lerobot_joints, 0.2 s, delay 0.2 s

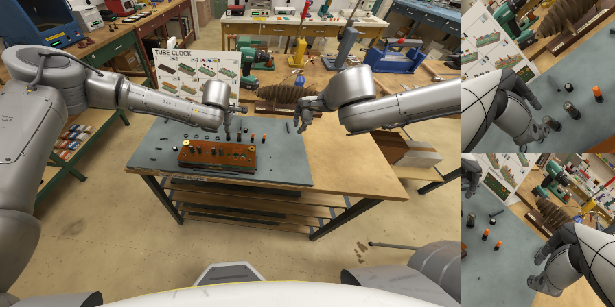R joints 110 83 -126 137 43 -50 96, 567 -281 168, 0 0 -100, 100 -1 0, 10, tips 15 32 134, 17 70 135, 7 47 80, -11 43 71. L joints 91 36 -98 106 48 -62 94, 669 -34 97, 0 0 -100, -98 21 0, 16, tips 15 -28 134, 16 -73 135, 7 -47 80, -11 -43 72. Torso joints 722. Base. Head -4 50. Camera 133 -7 557, 64 -4 -77, -7 -100 0
{"right_j1.pos": 109.7, "right_j2.pos": 83.1, "right_j3.pos": -125.9, "right_j4.pos": 137.2, "right_j5.pos": 42.9, "right_j6.pos": -50.3, "right_j7.pos": 96.2, "right_grip.pos": 10, "right_thumb_x.pos": 15.4, "right_thumb_y.pos": 31.6, "right_thumb_z.pos": 134.1, "right_index_x.pos": 16.6, "right_index_y.pos": 69.8, "right_index_z.pos": 135.1, "right_middle_x.pos": 6.5, "right_middle_y.pos": 46.6, "right_middle_z.pos": 80.1, "right_ring_x.pos": -10.8, "right_ring_y.pos": 43.2, "right_ring_z.pos": 71.0, "left_j1.pos": 91.2, "left_j2.pos": 35.5, "left_j3.pos": -97.8, "left_j4.pos": 105.6, "left_j5.pos": 48.5, "left_j6.pos": -61.9, "left_j7.pos": 94.1, "left_grip.pos": 15, "left_thumb_x.pos": 14.9, "left_thumb_y.pos": -28.5, "left_thumb_z.pos": 134.0, "left_index_x.pos": 16.3, "left_index_y.pos": -73.3, "left_index_z.pos": 135.2, "left_middle_x.pos": 7.2, "left_middle_y.pos": -47.5, "left_middle_z.pos": 79.9, "left_ring_x.pos": -11.1, "left_ring_y.pos": -43.3, "left_ring_z.pos": 71.6, "t1.pos": 722.3, "forward.pos": 0.0, "left.pos": 0.0, "turn_left.pos": 0.0, "pan.pos": -4.1, "tilt.pos": 49.8}

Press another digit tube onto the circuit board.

{"right_j1.pos": 108.9, "right_j2.pos": 82.9, "right_j3.pos": -125.9, "right_j4.pos": 137.1, "right_j5.pos": 42.0, "right_j6.pos": -50.2, "right_j7.pos": 96.8, "right_grip.pos": 10, "right_thumb_x.pos": 15.2, "right_thumb_y.pos": 31.3, "right_thumb_z.pos": 134.2, "right_index_x.pos": 16.3, "right_index_y.pos": 70.2, "right_index_z.pos": 135.2, "right_middle_x.pos": 6.4, "right_middle_y.pos": 46.6, "right_middle_z.pos": 80.4, "right_ring_x.pos": -11.2, "right_ring_y.pos": 43.2, "right_ring_z.pos": 71.2, "left_j1.pos": 89.8, "left_j2.pos": 34.6, "left_j3.pos": -98.5, "left_j4.pos": 105.0, "left_j5.pos": 46.6, "left_j6.pos": -62.5, "left_j7.pos": 96.9, "left_grip.pos": 15, "left_thumb_x.pos": 14.8, "left_thumb_y.pos": -28.6, "left_thumb_z.pos": 134.0, "left_index_x.pos": 16.4, "left_index_y.pos": -73.8, "left_index_z.pos": 135.7, "left_middle_x.pos": 7.1, "left_middle_y.pos": -47.0, "left_middle_z.pos": 79.7, "left_ring_x.pos": -11.1, "left_ring_y.pos": -43.1, "left_ring_z.pos": 71.0, "t1.pos": 726.6, "forward.pos": 0.0, "left.pos": -0.1, "turn_left.pos": 0.0, "pan.pos": -4.0, "tilt.pos": 49.7}
